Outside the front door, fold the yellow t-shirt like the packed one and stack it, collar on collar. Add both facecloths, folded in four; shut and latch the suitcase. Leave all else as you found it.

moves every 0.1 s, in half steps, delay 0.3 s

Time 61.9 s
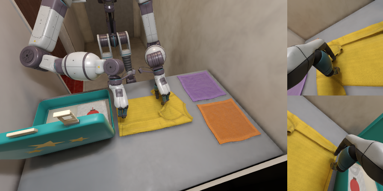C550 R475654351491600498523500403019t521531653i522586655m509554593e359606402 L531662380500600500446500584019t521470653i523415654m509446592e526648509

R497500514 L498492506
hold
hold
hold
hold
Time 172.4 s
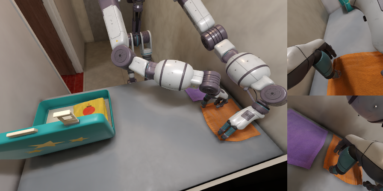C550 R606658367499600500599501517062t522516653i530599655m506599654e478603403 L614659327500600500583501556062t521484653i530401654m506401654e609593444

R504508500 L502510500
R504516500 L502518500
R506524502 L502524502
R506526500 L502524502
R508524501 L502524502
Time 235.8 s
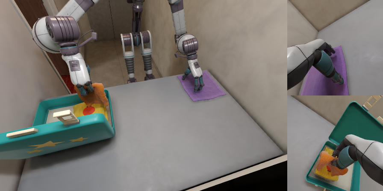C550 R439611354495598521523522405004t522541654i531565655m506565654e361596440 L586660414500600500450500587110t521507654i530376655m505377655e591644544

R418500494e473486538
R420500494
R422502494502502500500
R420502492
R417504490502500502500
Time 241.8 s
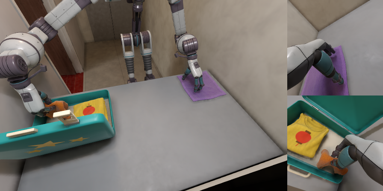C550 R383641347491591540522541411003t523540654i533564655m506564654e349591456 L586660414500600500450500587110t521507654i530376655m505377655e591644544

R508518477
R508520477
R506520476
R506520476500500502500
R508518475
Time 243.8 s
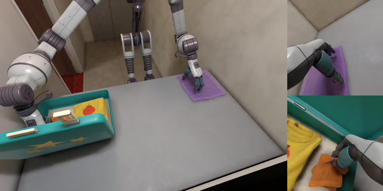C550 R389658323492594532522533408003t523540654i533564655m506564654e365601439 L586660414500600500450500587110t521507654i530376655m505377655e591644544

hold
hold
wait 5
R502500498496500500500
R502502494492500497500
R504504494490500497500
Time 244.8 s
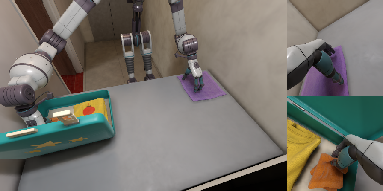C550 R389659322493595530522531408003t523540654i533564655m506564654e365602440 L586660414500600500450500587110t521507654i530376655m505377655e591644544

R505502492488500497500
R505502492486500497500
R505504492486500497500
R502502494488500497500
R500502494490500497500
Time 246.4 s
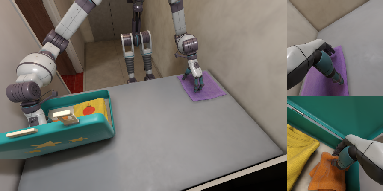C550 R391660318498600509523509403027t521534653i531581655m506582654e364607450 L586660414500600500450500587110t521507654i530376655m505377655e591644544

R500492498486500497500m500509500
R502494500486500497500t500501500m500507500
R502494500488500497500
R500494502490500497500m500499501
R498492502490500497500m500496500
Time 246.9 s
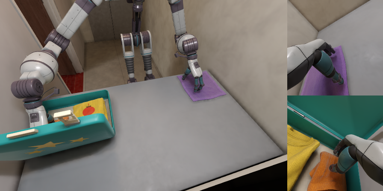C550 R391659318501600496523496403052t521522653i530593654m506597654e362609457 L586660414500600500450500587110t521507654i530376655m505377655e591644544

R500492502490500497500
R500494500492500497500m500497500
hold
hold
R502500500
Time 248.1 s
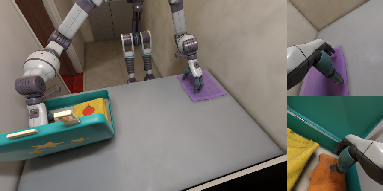C550 R391656318503599487522486403050t521523653i530593654m506593654e362611462 L586660414500600500450500587110t521507654i530376655m505377655e591644544

R511444517504490500500
R511458519504492500500
R507476513
R502490502502498500500
hold
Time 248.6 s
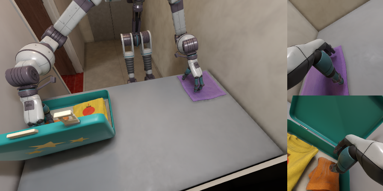C550 R393642321503599489530488405050t521523653i530593654m506593654e355604461 L586660414500600500450500587110t521507654i530376655m505377655e591644544

hold
L500502500
L504514502
L506526502
L506532502
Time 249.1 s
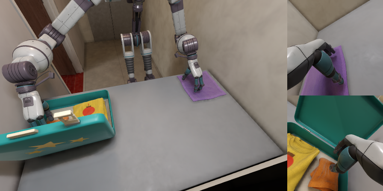C550 R394640322503599490531489406050t521523653i530593654m506593654e355603461 L586660414500600500450500587110t521507654i530376655m505377655e591644544

L504528500
L502524500
hold
L500508502t500498500i500502500
L500508500t500494501i500504501m500502500
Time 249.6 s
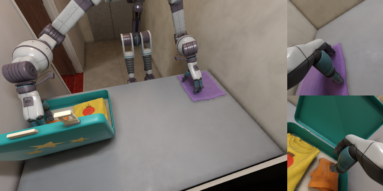C550 R394640322503599490531489406050t521523653i530593654m506593654e355603461 L587666415500600500450500587110t521507654i530376655m505377655e590644547

Lt500493501i500505501
hold
Lt501497501i500502500
Lt501499500
L498506500t501500500i500499500
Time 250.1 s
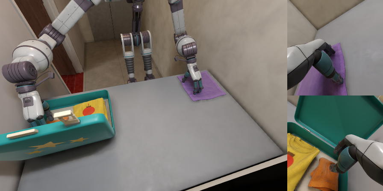C550 R394640322503599490531489406050t521523653i530593654m506593654e355603461 L587667415500600499450501587107t521506654i530379655m506377654e590644547

L490506495t500501500m500501500
L483506489i500499500
L477504484t501501500
L473504480502498500500
L472506478
L470506476
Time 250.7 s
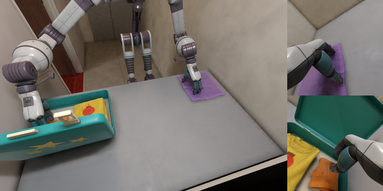C550 R394640322503599490531489406050t521523653i530593654m506593654e355603461 L585667413500600499450501587107t520506654i530379655m505378654e588645545

L468504476
L466504473
L464504471
L464504469t501500500
L460506467502498502500
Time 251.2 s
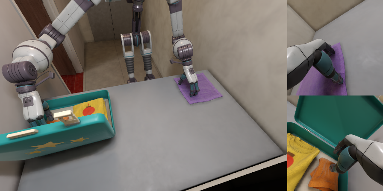C550 R394640322503599490531489406050t521523653i530593654m506593654e355603461 L578667407500600500449500586108t520507654i530379655m505378654e582648537

L460506467
L458506465
L458506465
L461506463
L461506461
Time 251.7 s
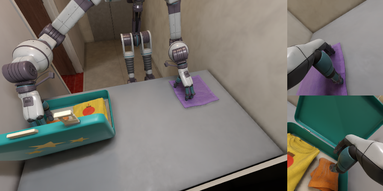C550 R394640322503599490531489406050t521523653i530593654m506593654e355603461 L568667399500600500448500585108t521507653i530379655m505378654e574650527

L461506459502498502500
L461504459
L459506461
L461506461500500500500
L461506463
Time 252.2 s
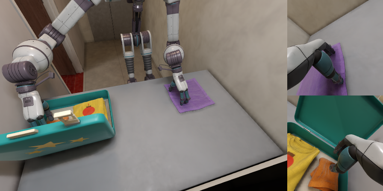C550 R394640322503599490531489406050t521523653i530593654m506593654e355603461 L559667390500600500447500585108t521507653i530379655m505378654e568651518

L460504465502500502500
L462504467
L462506469
L462504471500498500500
L462504473
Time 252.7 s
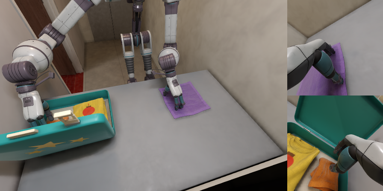C550 R394640322503599490531489406050t521523653i530593654m506593654e355603461 L549667380500600500446500584108t521507653i530379655m505378654e560651507

L466506477
L467506480
L469506480
L471506482
L475504484
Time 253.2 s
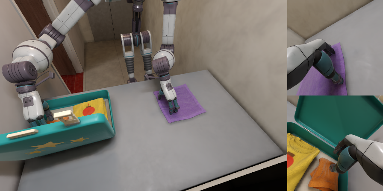C550 R394640322503599490531489406050t521523653i530593654m506593654e355603461 L539667372500600500445500584108t521507653i530379655m505378654e552650499

L479506486
L487506491
hold
hold
R504498500 L498500500e512500495
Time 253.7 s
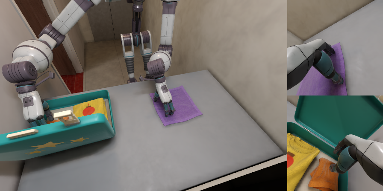C550 R394640322503599490531489406050t521523653i530593654m506593654e355603461 L532667368500600500445500584108t521507653i530379655m505378654e548649495

R506496502502498500500 L498494500e525498492
R508492505502496500500 L500490500502502502500e531496488
R510490505502496500500 L502486500e531494488
R511494509502496500500 L504486500500502500500i500498499m500498500e531494488
R511494509502496500500 L502486498500504500500e527494488
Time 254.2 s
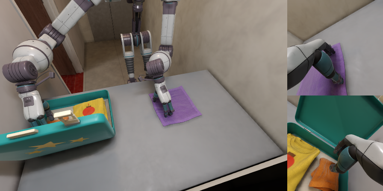C550 R394639323503600491532490406050t521523653i530593654m506593654e354602461 L532666368500600500446500584108t521507653i530379655m505378654e552648493

R508496505 L502492500i500498500e517496493
hold
L498500500
R500500500 L500500500m500501500
R510498505500496500500 L502496500500502500500t500496500i500504500m500505500e512498497
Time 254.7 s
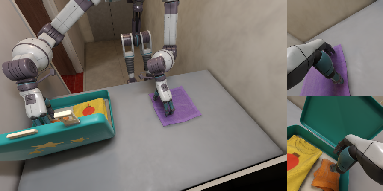C550 R397637324503600492535491407050t521523653i530593654m506593654e354601460 L532663368500600500447499585110t521507653i530377654m505377654e558647491

R521498512500492500500 L504494498500506500500t500493500i500507500m500508500e529494492
R529498518502490502500 L506490496500510500500t500490500i500510500m500510501e539492489
R533496518502490502500 L508490497500512500500t500490499i500510499m500511500e543490489
R537494519502488500500 L506490496500512500500t500490500i500510500m500511500e545488489
R539496521502486500500 L506488496500512500500t500490500i500510500m500511500e545488487
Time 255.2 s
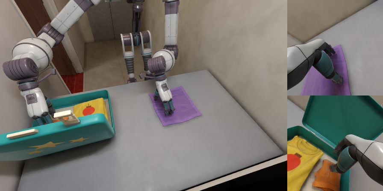C550 R400637326503600492538492408050t521523653i530593654m506593654e354601461 L533662368500600500450499587099t521502654i530382655m506383654e563646490

R540496523504486500500 L508488495500512500500t500489500i500510500m500511500e545486487
R542498525504486500500 L508488495500514502500t500490500i500511500m500512500e545486489
R546494525502484500500 L508484495500516502500t500491500i500510500m500505500e547482487
R548498528502484502500 L510488497500516500500t500498500i500505500m500505500e547482489
R550496528504482502500 L512488495500516500500t500498500i500504500e541484491
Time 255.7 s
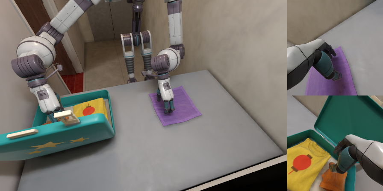C550 R409636331502600494548494412050t521523653i530593654m506593654e353600460 L534660367501600500459500591070t521488653i530396655m506398655e572644487

R554498528504482500500 L510490495500516502500t500497500e533488494
R556498528504482500500 L511490493500516502500
R558498530504480500500 L511488493500518502500i500503500m500502500
R560498532504480500500 L513492493500518500500i500499500m501500500
R564502535504480502500 L515496493500518500500i500499500m501500500
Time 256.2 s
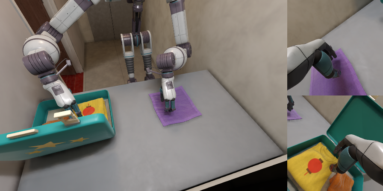C550 R424635339501600497562497422050t521523653i530593654m506593654e353599458 L537656365500600500475500597053t521479653i530407655m506406655e585639484

R568500535502480502500 L515498493500522500500i500499500m500499500
R567498537502480500500 L515498491500524502500
R571502539502478498500 L517500491502526502500
R575504540500478498500 L517498491502526500500
R579504542500478498500e527526484 L519498489500528500500
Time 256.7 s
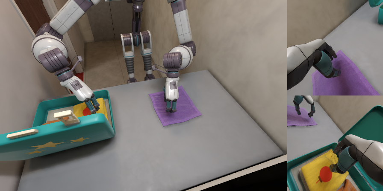C550 R439635347499600499574500433050t521523653i530593654m506593654e355599455 L540654363501600500491501600051t522478653i530407655m506407655e591636484

R581506544502478500500e531528482 L519498487500528502500
R585506544502478500500 L523500490500528502500
R585506544500478498500 L523498488500528502500
R585510546500478498500 L523502490500528502500
R585510544500476498500 L521500489500530502500
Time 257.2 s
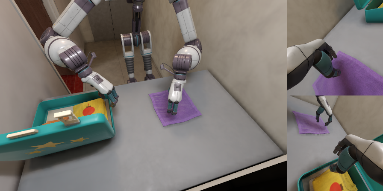C550 R462636360499600500587501452050t521523653i530593654m506593654e363606449 L545654360501600500519500598051t522478653i530407655m506406655e602630482

R585508544500476500500 L521498489500530500500
R583510542502476500500 L521500489500528502500
R581512540502478498500e554534478 L521500491502528502500
R577512540500478498500e556532480 L519500491502530500500
R573512537500478500500e554528480 L517500493500528500500
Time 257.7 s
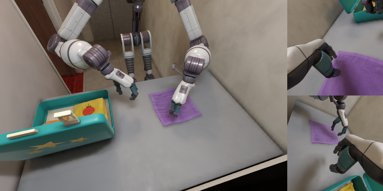C550 R482638371499600499595500469050t521523653i530593654m506593654e372612444 L550653357501600500542500591051t521478653i530407655m506406655e609625480

R570510535500480500500 L515500493500526502500
R572514535502482498500 L514502495500524502500
R572516533500484498500 L514502495500522500500
R570518531500484500500 L514504495502520500500
R568520533500484500500 L515504493502518500500
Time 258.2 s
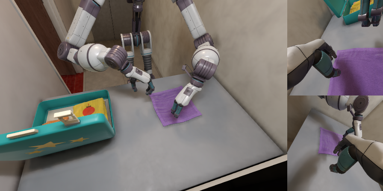C550 R505642382500600500600500491050t521523653i530593654m506593654e389621436 L555654355500600500566500575051t521478653i530407655m506406655e614618475

R566522533500486498500 L512508495500518500500
R564522531500486498500 L510510497500520500500
R560522528500486500500 L510508497500520500500
R556522526500486500500 L512508495500518500500
R551522522500486500500 L510510497500516502500
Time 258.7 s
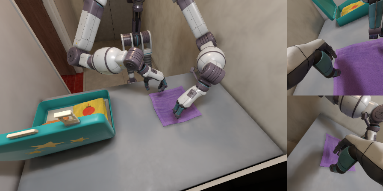C550 R524647390500600500600500505050t521523653i530593654m506593654e403626433 L559655354500600500579500561051t521478653i530407655m506406655e615615472

R545522519500488498500 L508510497500518502500
R539520517500488498500 L506508496500518500500
R533520514500488500500 L504508498500516498500
R525518512500488500500 L504510498500514500500
R519518509500490500500e520510503 L504510498502512500500
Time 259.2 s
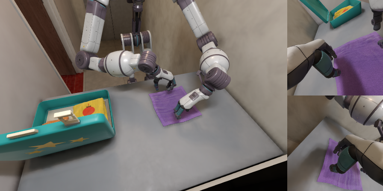C550 R538653397500600500598500518050t521523653i530593654m506593654e414629431 L561658353499600499589501547051t521478653i530407655m506406655e614613468

R515516509500494498500 L504510500502508500500
R512516507500496500500 L504510500500506500500
R510514505500496500500 L504510500500504500500
R512514505500496500500 L502510498
R510514505500496500500 L500510498500502500500
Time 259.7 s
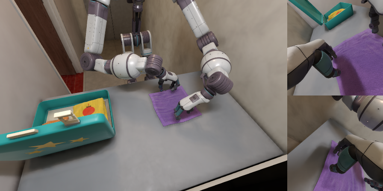C550 R543658400500600500596500526050t521523653i530593654m506593654e420631431 L562660353500600500593500537051t521478653i530407655m506406655e613612466

R508512503 L500510500500504500500
R506510502500498500500 L502510500
R504510502 L502510498500502500500
R502510502500498498500 L500510500500504500500
R502510500500496498500 L500508500
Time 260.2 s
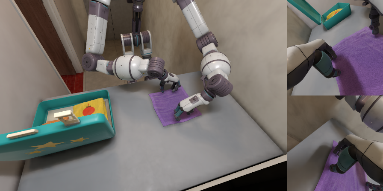C550 R546661400500600500596500529050t521523653i530593654m506593654e422632431 L563663352500600500594500534051t521478653i530407655m506406655e613612465

R500508500 L500506500
hold
hold
hold
R498502500 L498502500
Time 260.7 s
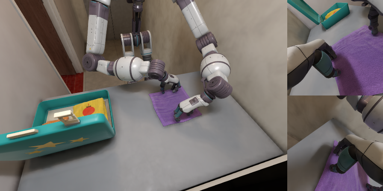C550 R547664401500600500595500532050t521523653i530593654m506593654e422632431 L563665352500600500595500532051t521478653i530407655m506406655e612612465

R498508500 L496508498
R496512500500500498500 L494512498498500502500
R498514500 L496514498
R500512498 L498512500
R500510498 L498512502
R500510500 L500510500t500499500
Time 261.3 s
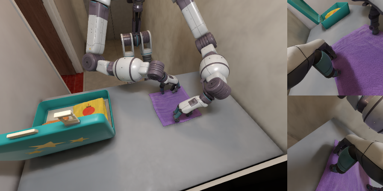C550 R546666401501600500595499532050t521523653i530593654m506593654e421632432 L562667352499600499595501532051t522478653i530407655m506407654e611613465

hold
R500508498 Lt500498500i500499500
Rt500501500
hold
Ri499500501
hold
Rt500502500i500499500m500498500 Lt500496500i500502500m500502500
R500506498t500505500i500495500m500495500 L500508500t500494500i500505500m500505500
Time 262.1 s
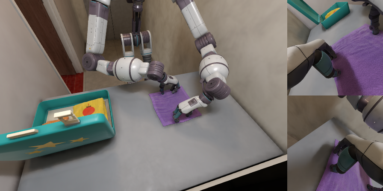C550 R546666401501600500595499532050t521522653i530593655m506593654e421633432 L562667352499600499595501532051t521478653i530407655m506407654e611613465

Ri500494500
R500506498500500502500m500495500 L502506500t500495500i500505500m500505500
Rt501504500i500494500m500495500 Lt500495500i500505500m500504500
Rt500504500i500494500m500495500 Lt500495500i500505500m500504500
R500506498t500504500i500494500m500495500 Lt500495500i500505500m500504500
Rt500504500i500493500m500495500 L500508500t500494500i500505500m500504500
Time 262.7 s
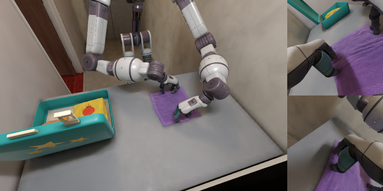C550 R546666401501600500595499532040t521526653i530587655m506587654e421632432 L562667352499600499595501532040t521473654i530413655m506413654e611613465

Rt500504500i500493500m500495500 Lt501494500i500505500m500504500
Rt500505500i500493499m500495500 Lt501494500i500505500m500504501
Rt500505500i500493499m500495500 Lt500494500i500505500m500504501
Rt500505500i500494500m500495500 Lt500494500i500505500m500505500
R500508500t500505500m500495500 L502510502t500494500i500506500m500506500
